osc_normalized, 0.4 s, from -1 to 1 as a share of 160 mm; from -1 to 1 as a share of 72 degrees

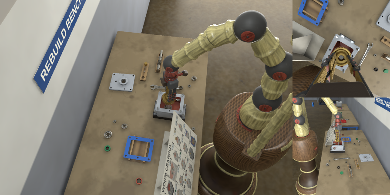R 483 107 197, 0 0 -100, 82 -57 0, 38. Base. Camera 112 830 1465, 32 -43 -85, -84 -55 -4

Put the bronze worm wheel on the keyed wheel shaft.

[0.008, 0.001, -0.292, 0.000, 0.000, 0.000, 1.00, 0.000, 0.000, 0.000]
